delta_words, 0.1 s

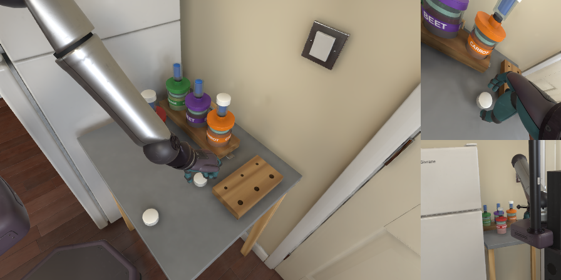R 13 593 393, 0 100 0, 86 0 50, 57, tips 15 11 125, 24 83 126, 6 82 126, -10 40 66, -21 39 60. Camera 630, 5 74 67, 100 -7 0

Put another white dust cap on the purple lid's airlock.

R down 16 tipaway 0 close 7t500504500i500496500m501495500r500500500l500500499
